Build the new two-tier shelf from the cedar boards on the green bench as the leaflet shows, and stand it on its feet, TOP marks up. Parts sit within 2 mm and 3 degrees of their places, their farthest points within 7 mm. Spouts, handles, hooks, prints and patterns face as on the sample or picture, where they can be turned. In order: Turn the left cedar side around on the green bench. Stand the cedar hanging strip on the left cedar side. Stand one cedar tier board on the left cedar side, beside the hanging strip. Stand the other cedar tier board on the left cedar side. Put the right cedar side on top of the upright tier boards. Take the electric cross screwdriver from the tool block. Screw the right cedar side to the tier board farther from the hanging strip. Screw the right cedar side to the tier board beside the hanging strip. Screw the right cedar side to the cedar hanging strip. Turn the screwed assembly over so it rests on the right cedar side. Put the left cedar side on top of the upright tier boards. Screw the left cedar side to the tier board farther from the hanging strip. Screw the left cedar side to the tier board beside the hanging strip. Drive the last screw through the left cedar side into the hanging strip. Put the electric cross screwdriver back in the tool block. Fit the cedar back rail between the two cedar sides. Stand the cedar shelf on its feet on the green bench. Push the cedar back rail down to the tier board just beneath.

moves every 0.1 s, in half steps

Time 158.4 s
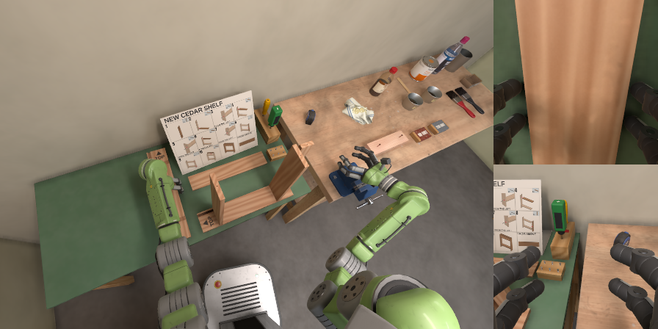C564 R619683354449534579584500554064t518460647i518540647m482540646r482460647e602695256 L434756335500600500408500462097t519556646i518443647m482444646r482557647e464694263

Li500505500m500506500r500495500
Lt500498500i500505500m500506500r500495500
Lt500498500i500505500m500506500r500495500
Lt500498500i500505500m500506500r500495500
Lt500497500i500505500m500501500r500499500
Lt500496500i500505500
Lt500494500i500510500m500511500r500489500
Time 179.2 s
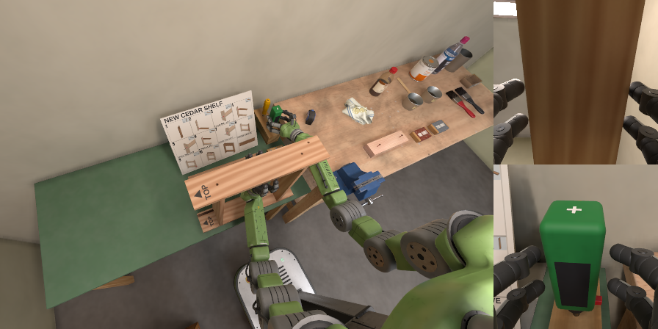C564 R557718422452534581586500550061t518462647i518539647m482539646r482461647e614696299 L527658324500400500460500591094t519555646i518445646m482445646r482555646e536708248

Rt500505500
Rt500505500i500495500m500495500r500505500
Rt500506500i500495500m500495500r500505500
Rt500506500i500495500m500495500r500505500
Rt500506500i500495500m500495500r500505500
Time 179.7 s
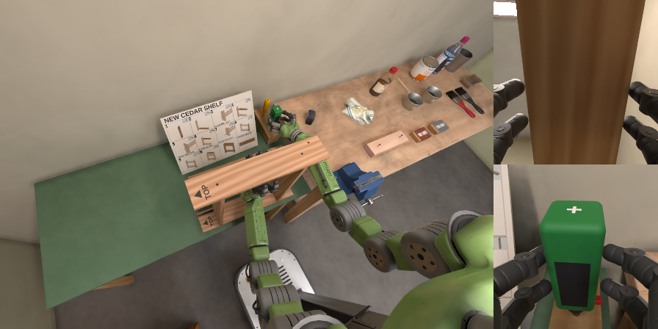C564 R557718422453534581586500550045t518471647i518532647m482532647r482468647e614696299 L527658324500400500460500591094t519555646i518445646m482445646r482555646e536708248

Rt500506500i500495500m500495500r500505500
Rt500506500i500495500m500495500r500505500
Rt500501500i500494500m500495500r500505500
Rt500500499i500499500m500499500r500501500
Rt500519493i500475492m500477492r500524492
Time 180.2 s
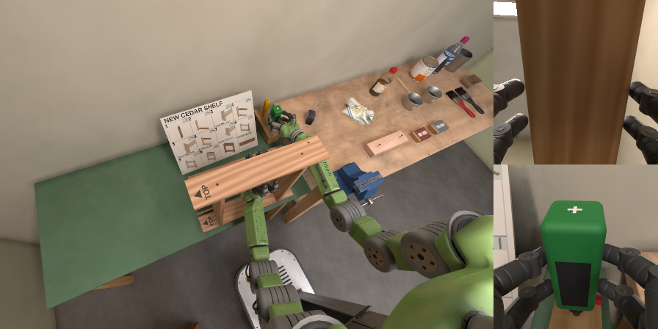C564 R557718422453534581586500550039t518473647i518529647m482527647r482472647e614696299 L527658324500400500460500591094t519555646i518445646m482445646r482555646e536708248

Rt500535484i500455477m500457478r500545477
Rt500544474i500443460m500445461r500556460
Rr500555462
hold
Rt500541476i500443460r500553464
Rm500444461
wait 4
R501494497
